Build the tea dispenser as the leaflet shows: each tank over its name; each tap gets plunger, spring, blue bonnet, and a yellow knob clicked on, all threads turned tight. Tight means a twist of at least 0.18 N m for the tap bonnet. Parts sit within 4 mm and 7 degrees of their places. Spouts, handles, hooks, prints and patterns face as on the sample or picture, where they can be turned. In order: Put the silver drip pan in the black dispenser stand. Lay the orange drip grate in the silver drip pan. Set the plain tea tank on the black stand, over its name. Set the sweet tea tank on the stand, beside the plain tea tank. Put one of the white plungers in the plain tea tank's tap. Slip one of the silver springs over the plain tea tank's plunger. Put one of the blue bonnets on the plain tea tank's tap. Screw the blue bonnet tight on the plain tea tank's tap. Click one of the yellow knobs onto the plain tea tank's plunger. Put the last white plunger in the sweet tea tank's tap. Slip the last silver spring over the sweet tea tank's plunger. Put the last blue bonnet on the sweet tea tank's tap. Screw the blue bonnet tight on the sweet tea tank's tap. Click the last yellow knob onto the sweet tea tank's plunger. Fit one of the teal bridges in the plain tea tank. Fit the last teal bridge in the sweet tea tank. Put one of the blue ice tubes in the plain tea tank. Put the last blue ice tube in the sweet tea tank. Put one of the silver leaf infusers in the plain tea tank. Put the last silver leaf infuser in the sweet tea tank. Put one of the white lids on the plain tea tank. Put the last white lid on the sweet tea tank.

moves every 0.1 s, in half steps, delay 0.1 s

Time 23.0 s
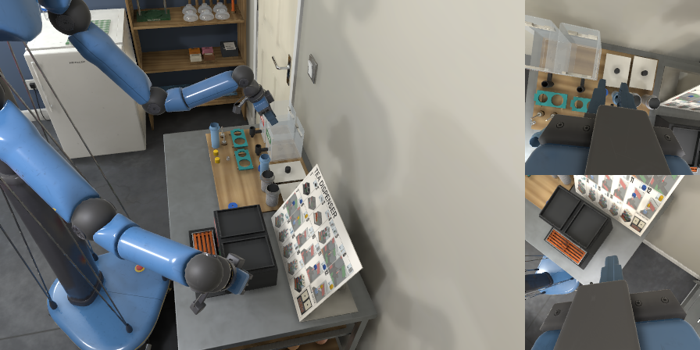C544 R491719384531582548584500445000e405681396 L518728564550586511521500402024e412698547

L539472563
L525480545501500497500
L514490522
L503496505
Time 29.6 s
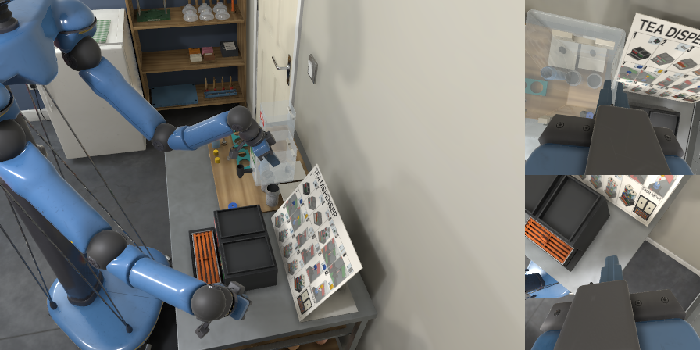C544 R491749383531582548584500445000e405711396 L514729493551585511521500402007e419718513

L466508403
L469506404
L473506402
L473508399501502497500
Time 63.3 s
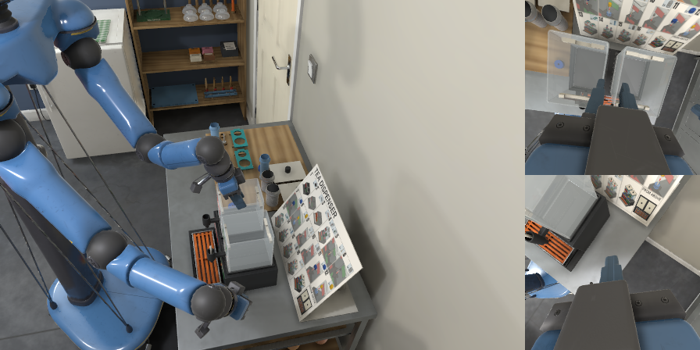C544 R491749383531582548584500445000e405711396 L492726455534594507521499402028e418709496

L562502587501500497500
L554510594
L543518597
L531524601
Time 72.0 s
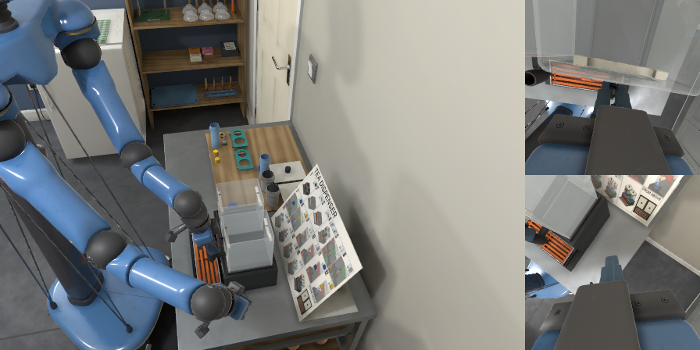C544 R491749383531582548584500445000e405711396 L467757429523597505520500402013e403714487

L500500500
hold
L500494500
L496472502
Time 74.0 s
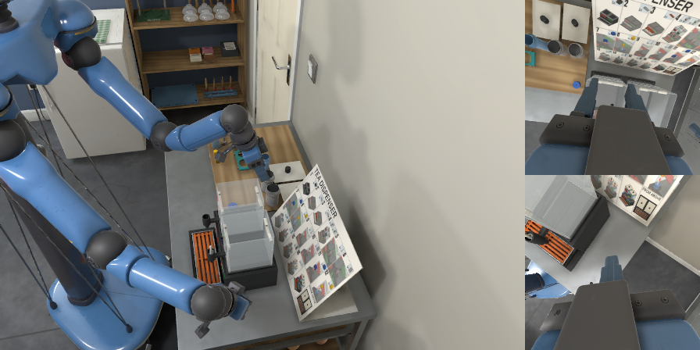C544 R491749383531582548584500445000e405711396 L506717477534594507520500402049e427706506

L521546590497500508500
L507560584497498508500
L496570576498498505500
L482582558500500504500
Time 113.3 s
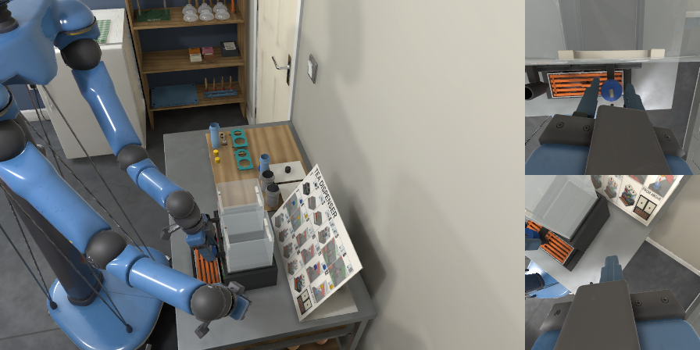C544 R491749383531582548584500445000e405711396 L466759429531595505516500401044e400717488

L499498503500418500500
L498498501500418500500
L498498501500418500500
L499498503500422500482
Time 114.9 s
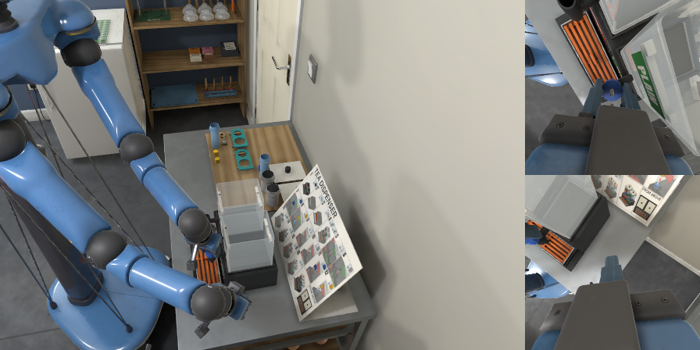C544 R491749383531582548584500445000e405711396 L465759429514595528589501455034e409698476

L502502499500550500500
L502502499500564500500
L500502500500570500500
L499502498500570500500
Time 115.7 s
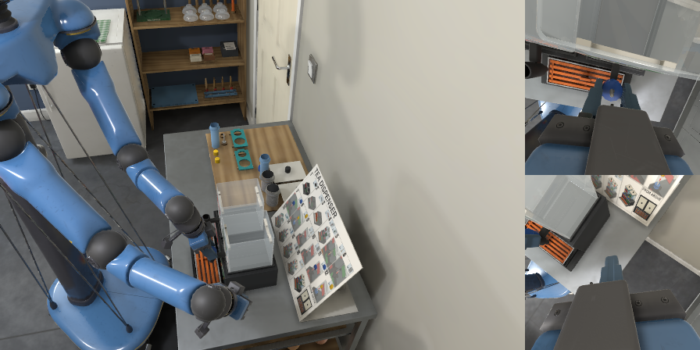C544 R491749383531582548584500445000e405711396 L466759429531595504512500401034e400718489

L499502498500570500500
L499502498500570500500
L499502498500570500500
L499502498500568500500
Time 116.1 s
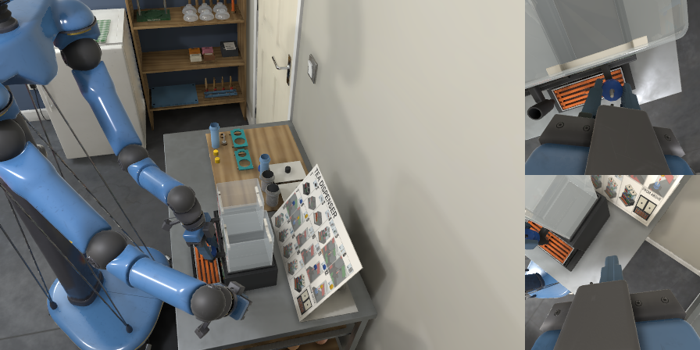C544 R491749383531582548584500445000e405711396 L465759428529595488460501408034e398723494

L500502500500556500500
L500502500500542500500
L499502498500524500500
L500500500500494500500
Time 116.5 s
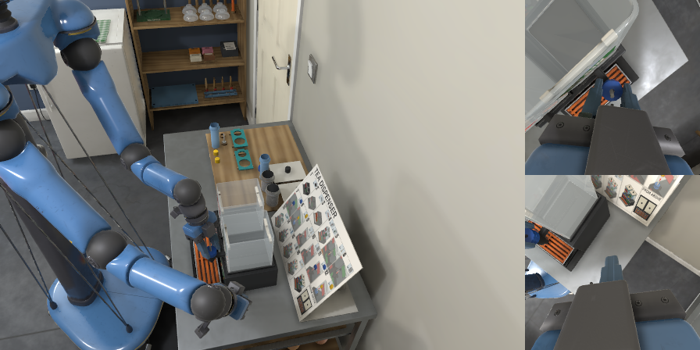C544 R491749384531582548584500445000e405711396 L465759428524595480435501424034e399724497

hold
hold
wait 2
L500500500500500500510
hold
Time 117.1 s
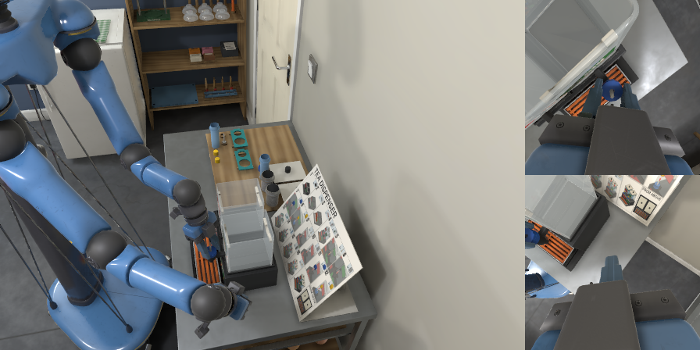C544 R491749383531582548584500445000e405711396 L465759428525595481438501422034e399724497

hold
hold
L500498500500496500500
L500498500500484500500
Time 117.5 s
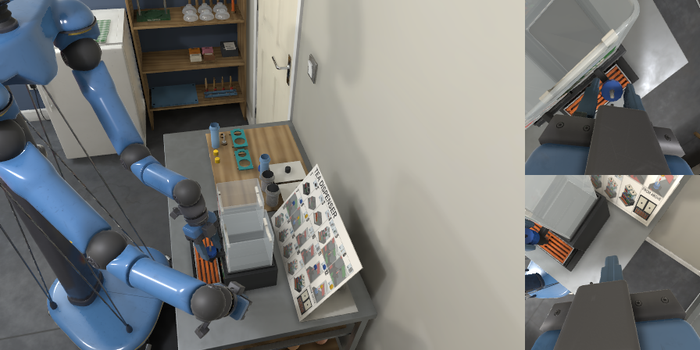C544 R491749383531582548584500445000e405711396 L465759428525595481439501421044e399724497

L501500502500470500500
L501500502500454500500
L498498501500440500500
L498498501500432500500
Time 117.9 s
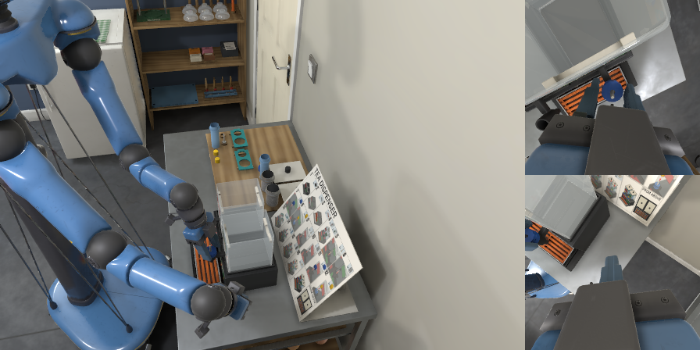C544 R491749383531582548584500445000e405711396 L465759428530595491469500405044e398722494

L501498502500434500482
L501498502500446500500
L499500503500462500500
L499500503500480500500
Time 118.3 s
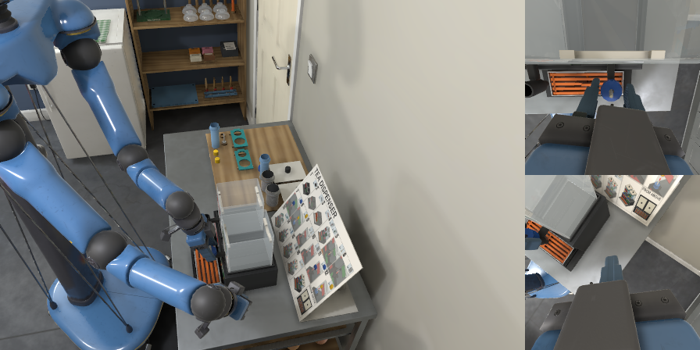C544 R491749383531582548584500445000e405711396 L466759429531595503510500400040e399718489

hold
hold
hold
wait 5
L500498500497512499500
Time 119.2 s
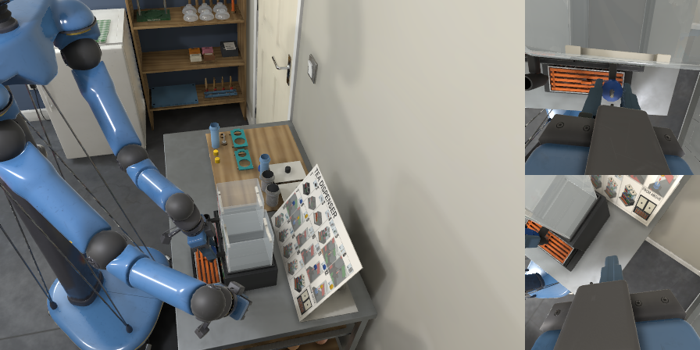C544 R491749383531582548584500445000e405711396 L466759429531595504512501401034e400718489

L500498500497526499500
L499498498498530501500
L499498498498530501500
L499498498497520499500
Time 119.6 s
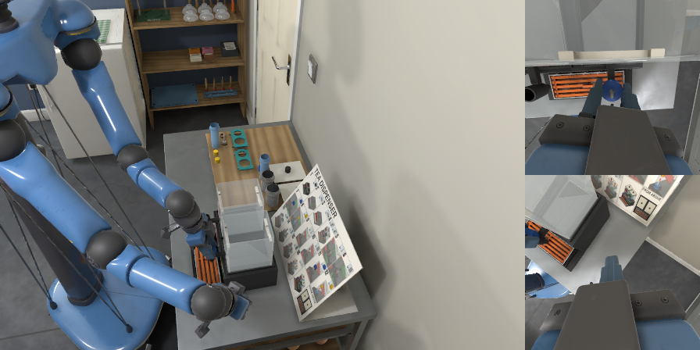C544 R491749384531582548584500445000e405711396 L466759429531595498493501400034e399720491

hold
hold
L499500498498504501510
hold
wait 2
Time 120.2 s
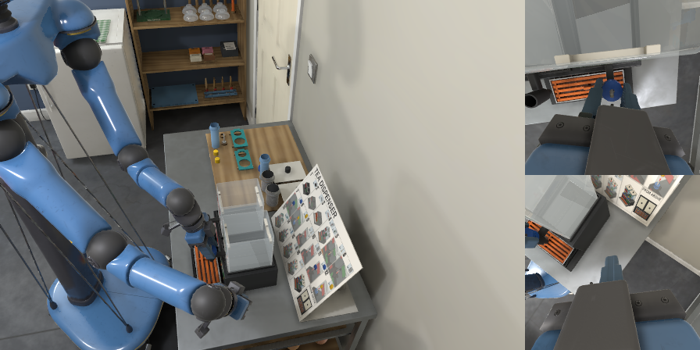C544 R491749383531582548584500445000e405711396 L466759429531595497490500400034e399721492

hold
L500500500
L496496502500500500500
L479482506
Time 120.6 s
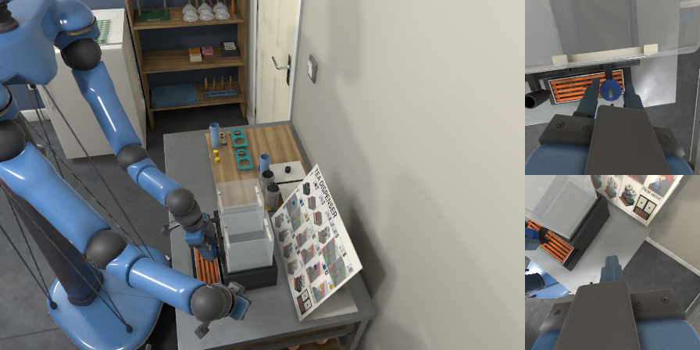C544 R491749383531582548584500445000e405711396 L466759429531595496489500401044e398721492

L456466515
L446456539
L442458563500500500492
L457476587
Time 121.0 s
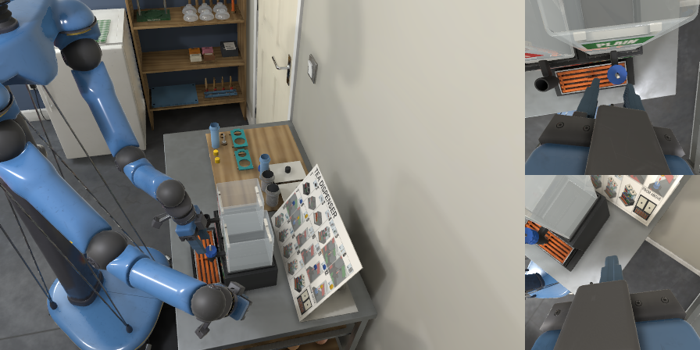C544 R491749383531582548584500445000e405711396 L456751435532595496489499401044e392728498

L478496603
L493508609
L500514610503498501500
L502520609501496502500
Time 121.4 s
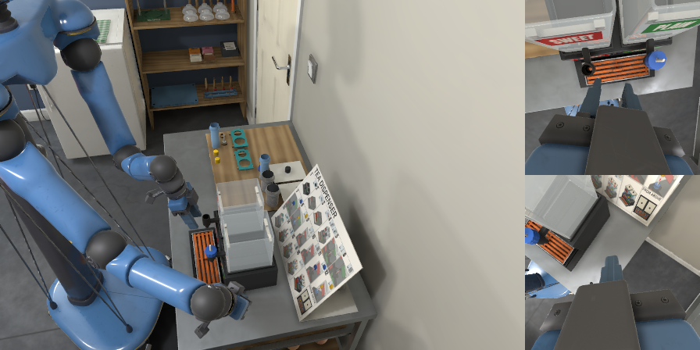C544 R491749384531582548584500445000e405711396 L452750457532595496489499401036e386736512

L502522609502494504500
L502524609502492504500
L502526606500490504500
L506530605501488506500
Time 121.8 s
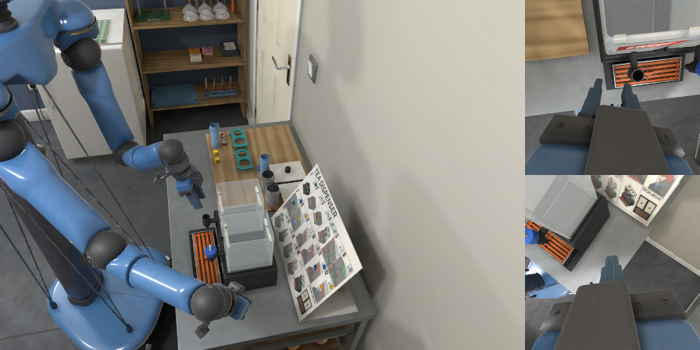C544 R491749383531582548584500445000e405711396 L452756481529596497494499400036e380741526

L506534605501486506500
L505534603501484506500
L505534603501484506500
L508534604501484506500
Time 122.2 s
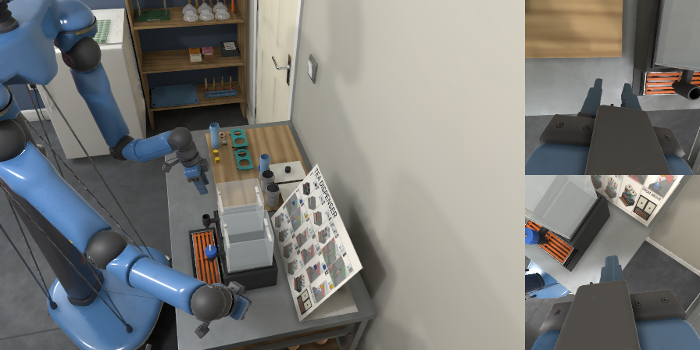C544 R491749383531582548584500445000e405711396 L453763504524597500505499400036e374743534

L505536603501486506500
L505536603501488506500
L505536603502488504500
L507536602502490504500
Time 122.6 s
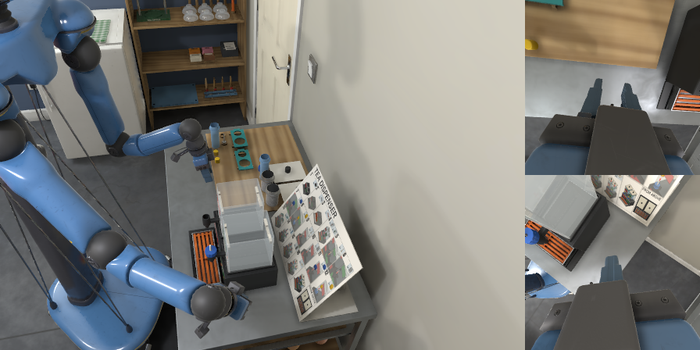C544 R491749383531582548584500445000e405711396 L455771527520598502515499401036e370744538

L507536602502494504500
L507536602501496502500
L506536600501496502500
L506536600
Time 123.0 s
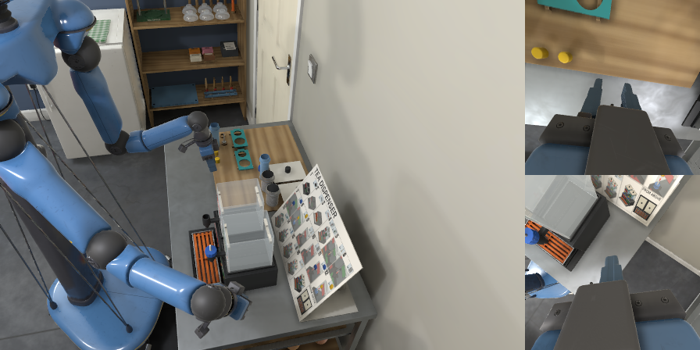C544 R491749383531582548584500445000e405711396 L456780550517598502520499402036e370744541

L507536597502498499500
L506530578
L504520556
L504508529
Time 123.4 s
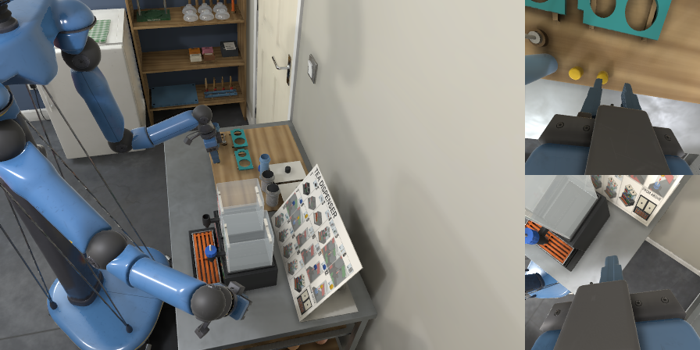C544 R491749384531582548584500445000e405711396 L457787569517598503521499402036e372743543

hold
hold
hold
hold
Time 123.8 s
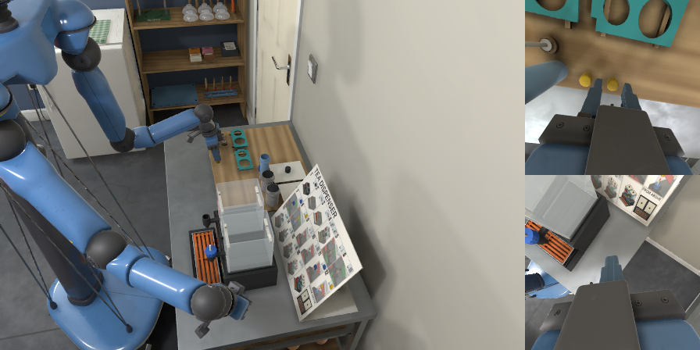C544 R491749383531582548584500445000e405711396 L457787571517598503521500402036e373743544

L498500501
L498506501
L500518500
L502526499
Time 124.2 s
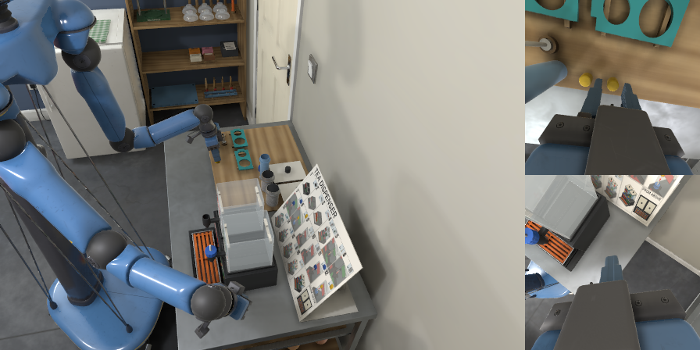C544 R491749383531582548584500445000e405711396 L457789571517598503521500402036e372743543

L502526499
L500520500
hold
hold
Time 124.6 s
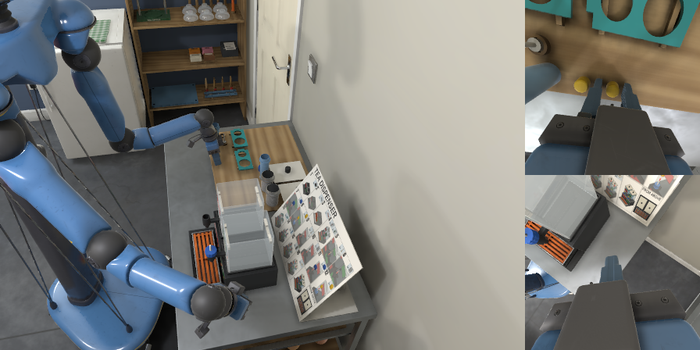C544 R491749383531582548584500445000e405711396 L457794571517598503521500402036e372744543

hold
L500500500500500500464
hold
hold
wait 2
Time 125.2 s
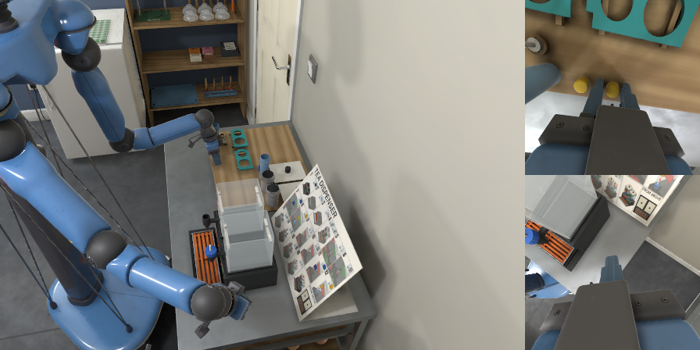C544 R491749383531582548584500445000e405711396 L458794571517598503521500402022e372744543

hold
L500488491
L497470472
L494456449500504500500
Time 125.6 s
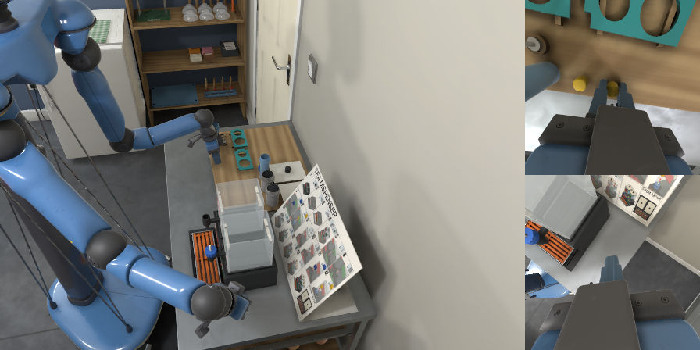C544 R491749384531582548584500445000e405711396 L457791568517598504521500402021e371744543

L493450425500508500500
L492452410500512500500
L493458403498514501500
L495460402498514501500
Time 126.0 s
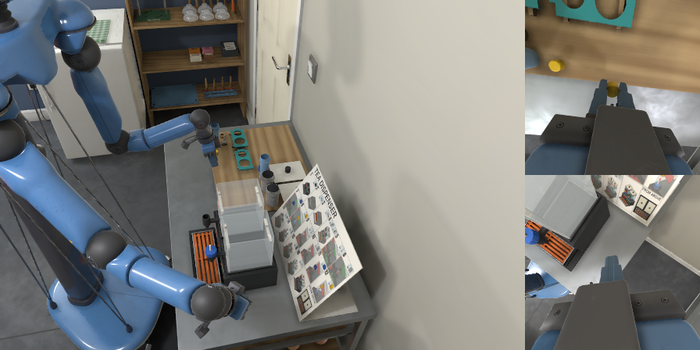C544 R491749383531582548584500445000e405711396 L456780549518598503513500401021e369744540

L495460402498514501500
L497462401498514501500
L497462401499514498500
L497460401498512496500
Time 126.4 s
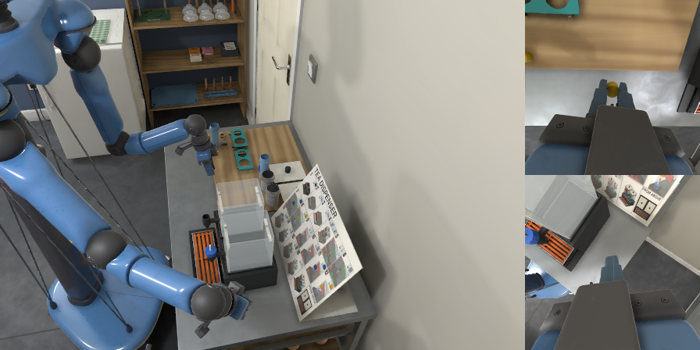C544 R491749384531582548584500445000e405711396 L455772528518598501503501400021e371744538

L498460400497510495500
R505492513502498499500 L498460400499508494500
R515480537505494497500 L498460400498506492500
R527466562509490495500 L501460401497504490500
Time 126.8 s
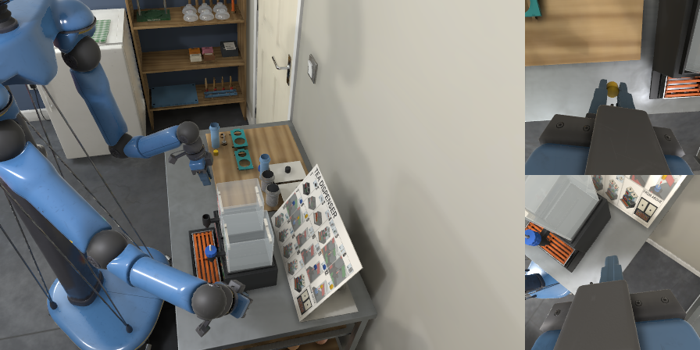C544 R493747387531581550585500447000e406711397 L454763505523597499497500400021e375743533

R535456583511486495500 L502462402499502489500
R538450593511484495500 L502462402499500489500
R539448595511486495500 L504464402498500492500
R539450595511486495500 L509468399499502494500
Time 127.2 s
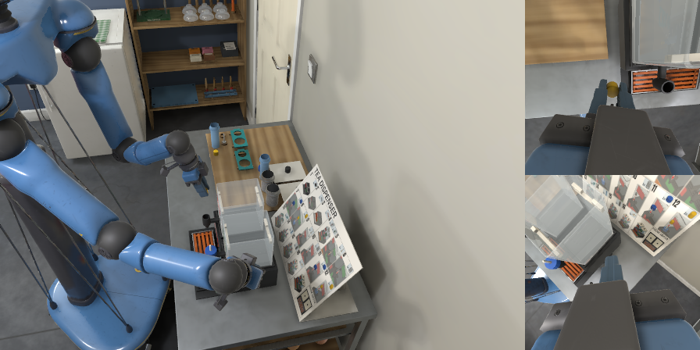C544 R501737407528575559590501457000e413707403 L455754483531595499496500400021e382740524

R540450592511486495500 L512472400
R538454588512486496500 L515476401
R536460585511488495500 L518480399499500503500
R527480567509490495500 L523484399499500507500
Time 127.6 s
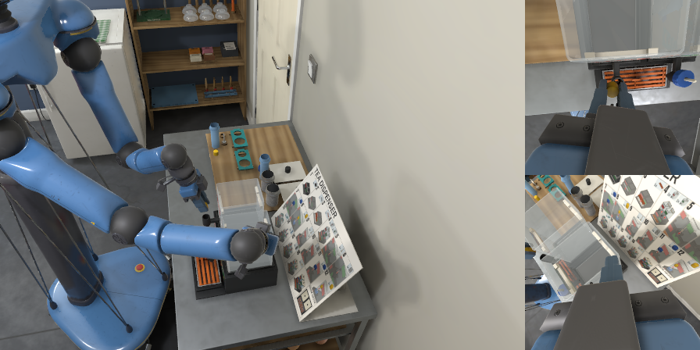C544 R510727427524569568594500466000e420699410 L458749461531595499496501400021e391734510

R515508539507492496500 L525488400499500512500
R506526517 L525492400499500512500
R503528505 L525492400497500513500
R500526500 L524494414499502512500
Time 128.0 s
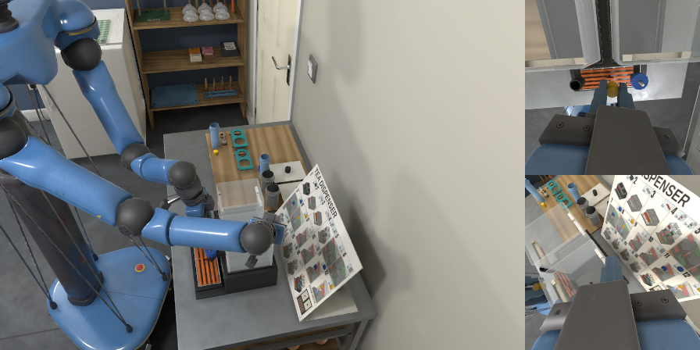C544 R512731432522567571595500470000e422698412 L464747438522598499496500400021e402721494

R499522498 L519494436498502510500
R498520501 L510496463498500505500
L506500486
hold
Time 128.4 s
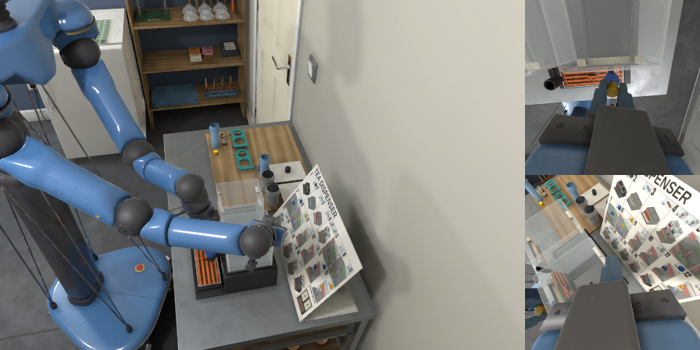C544 R512732432523566571595499470000e422697412 L466746429518598499496500400021e406712487

R500520500
hold
hold
hold
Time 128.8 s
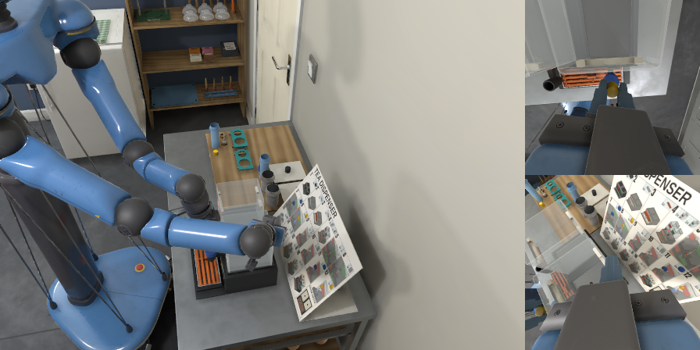C544 R512732432524566571595499470000e422697411 L466746429518598499496500400021e406712487

hold
L508504498
hold
hold
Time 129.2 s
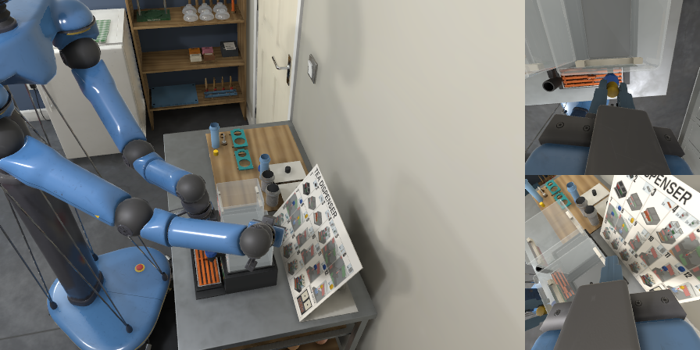C544 R512732432524566571595499470000e422697411 L467747429518598499496500400021e406712487

L504502498
L504502498
hold
L498504501
L490510503
L492514502
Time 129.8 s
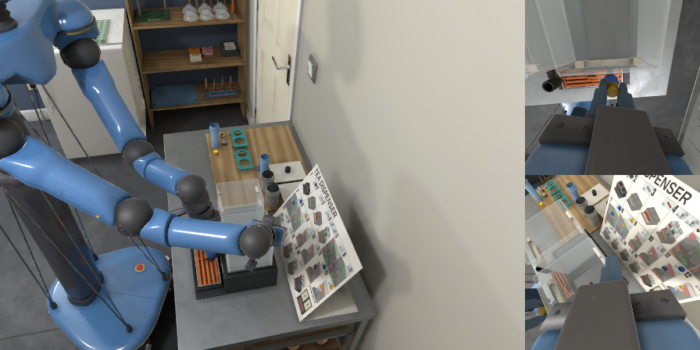C544 R512732432524566571595499470000e422697411 L466747429518598499496500400021e405713488

L497516499
L502516499
L504516498
L504512500
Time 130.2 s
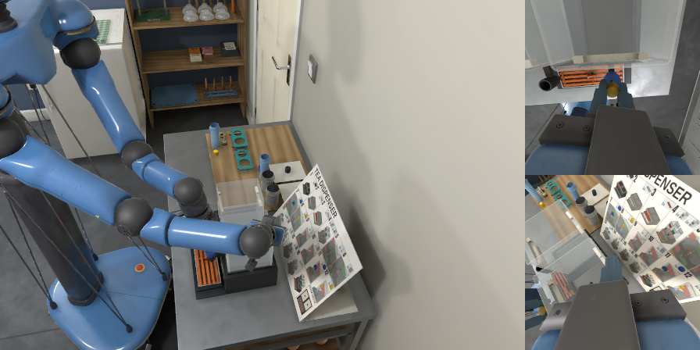C544 R512732432524566571595499470000e422697411 L465750429518598499496500400021e405714488

hold
hold
L504506498
L504512498
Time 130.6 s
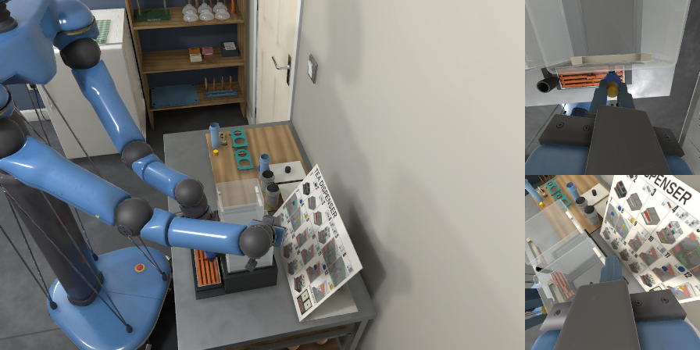C544 R512732432524566571595499470000e422697411 L465751429518598499496500400021e405715488

L502516499
L502518499
L502524499
L502528499
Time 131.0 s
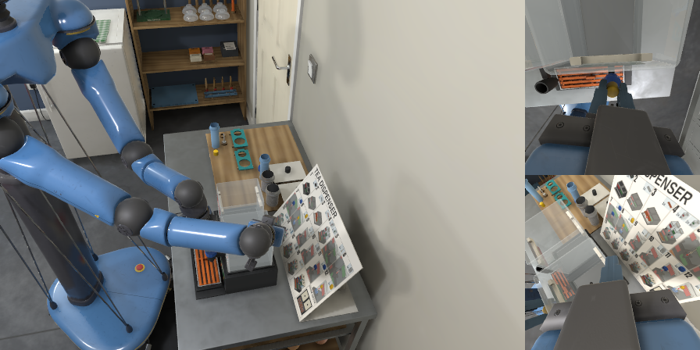C544 R512732433524566571595499470000e422697412 L465752429519598498496499400021e404715489

L502528499
L504528498
hold
hold
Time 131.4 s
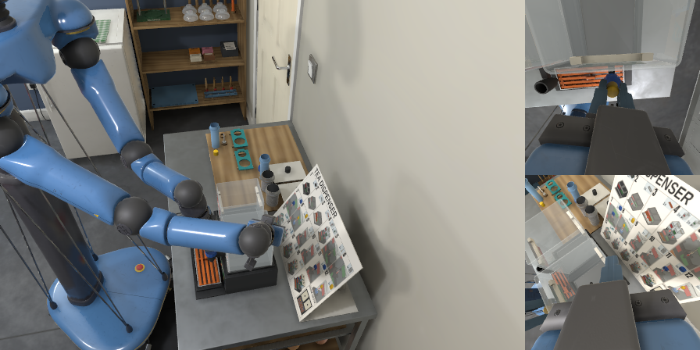C544 R511732433524566571595499470000e422698412 L465752429519598499496499400021e404715488

L504518498
L504510498
L504500498
L504494498
L504492498
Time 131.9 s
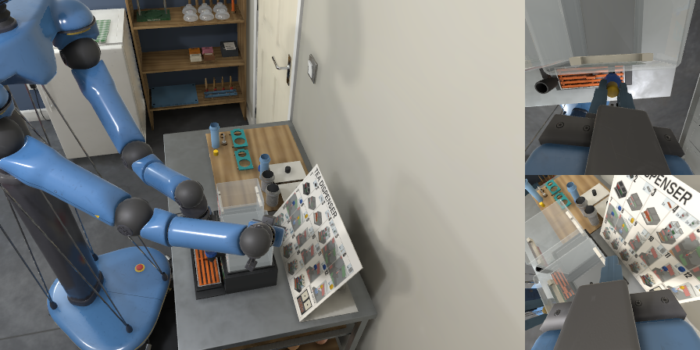C544 R512732432524566571595499470000e422698411 L465752429518598499496500400021e404715488

L502494499
hold
hold
L501502497
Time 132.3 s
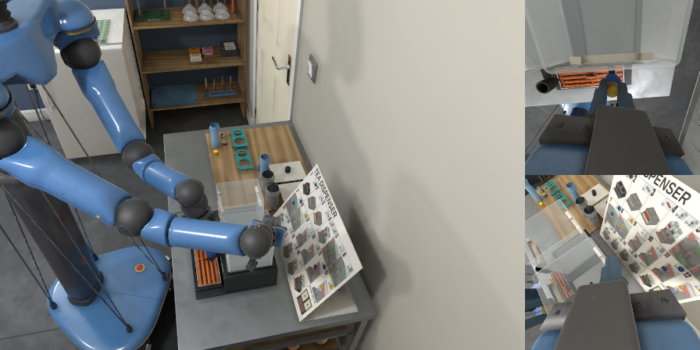C544 R512732432524566571595499470000e422697411 L465751429518598499496500400021e405715488

L502506495500502500513
hold
hold
L504504498
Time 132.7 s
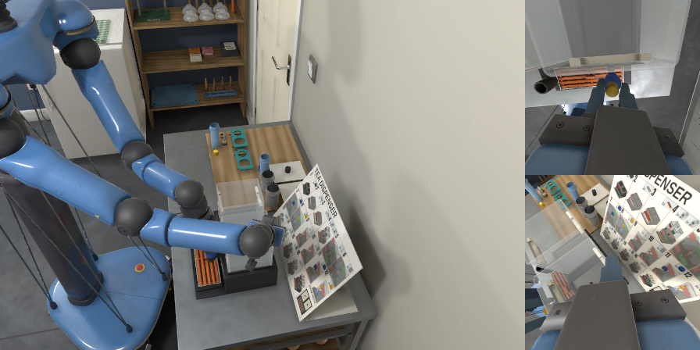C544 R512732432524566571595499470000e422697412 L465752429518598499495499400034e405714488

hold
hold
hold
R500516500 L502496499
R500504500e499486503 L502484499e502482499
